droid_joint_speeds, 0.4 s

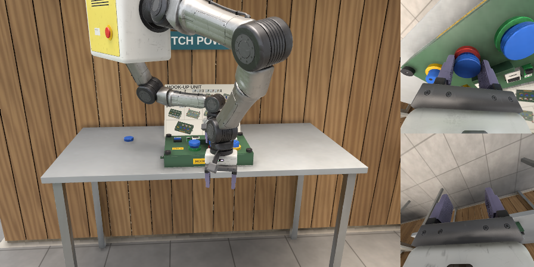R joints -13 83 -66 125 16 -44 29, 94 -410 133, 0 0 -100, -73 68 0, 67. L joints 24 5 -65 85 24 -90 79, 363 -42 101, 0 0 -100, -27 96 0, 50. Torso joints 602. Base. Camera -502 -1114 614, 56 76 -33, 81 -59 0

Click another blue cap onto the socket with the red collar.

[0.00, 0.01, 0.00, 0.00, 0.00, 0.00, 0.00, 0.28, -0.02, -0.02, -0.01, -0.10, -0.02, 0.09, -0.02, 0.58, -0.001, 0.000, 0.000, 0.000]
